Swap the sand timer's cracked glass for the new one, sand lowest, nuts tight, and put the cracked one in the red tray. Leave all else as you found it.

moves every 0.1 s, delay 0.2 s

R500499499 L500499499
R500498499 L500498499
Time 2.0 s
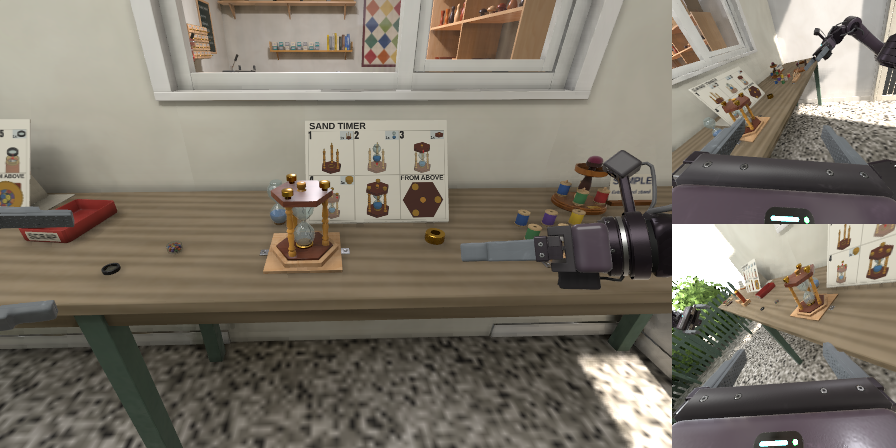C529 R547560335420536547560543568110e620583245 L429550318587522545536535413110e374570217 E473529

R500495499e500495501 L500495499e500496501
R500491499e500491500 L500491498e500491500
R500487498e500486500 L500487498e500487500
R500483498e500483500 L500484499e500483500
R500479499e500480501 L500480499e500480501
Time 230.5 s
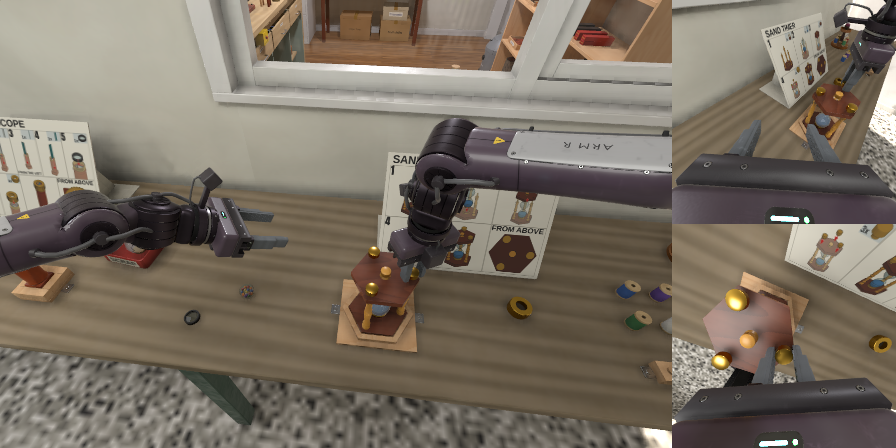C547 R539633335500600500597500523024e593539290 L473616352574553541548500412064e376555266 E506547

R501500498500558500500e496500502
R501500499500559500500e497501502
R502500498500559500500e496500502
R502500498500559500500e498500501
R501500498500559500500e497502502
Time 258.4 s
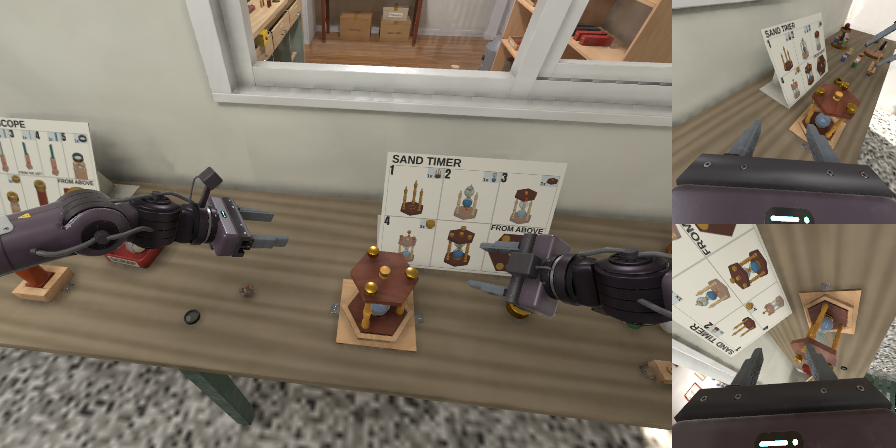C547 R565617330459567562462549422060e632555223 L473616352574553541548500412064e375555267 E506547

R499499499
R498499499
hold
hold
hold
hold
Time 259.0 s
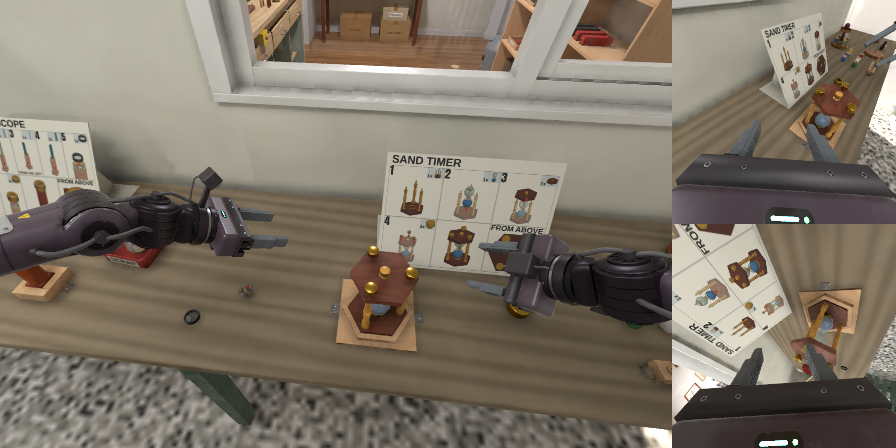C547 R564617330459567562462549422060e632555224 L473616352574553541548500412064e375555267 E506547

hold
hold
hold
hold
hold
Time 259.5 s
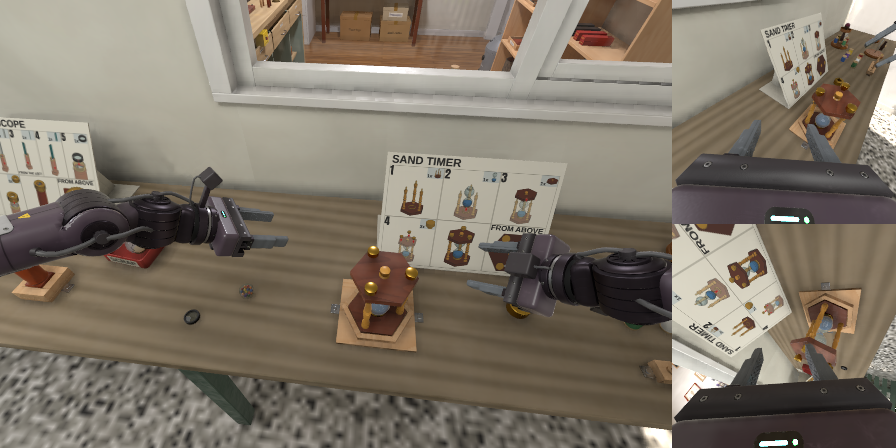C547 R564617330459567562462549422060e632555224 L473616352574553541548500412064e375555267 E506547

hold
hold
hold
hold
hold
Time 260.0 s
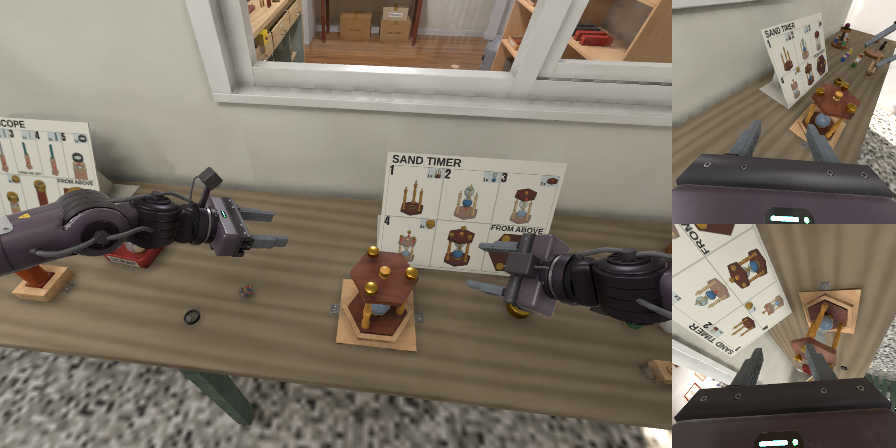C547 R564617330459567562462549422060e632555224 L473616352574553541548500412064e375555267 E506547

done
